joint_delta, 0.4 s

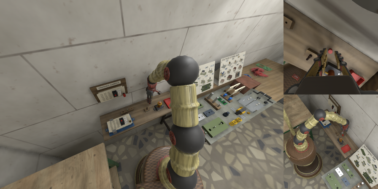R joints -1 27 8 104 0 40 -49, 606 12 957, 1 0 -100, 77 -63 1, 30. Torso joints 233. Camera 55 180 1720, 64 -10 -76, -15 -99 0

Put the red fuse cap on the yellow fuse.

R499519511494500483506500
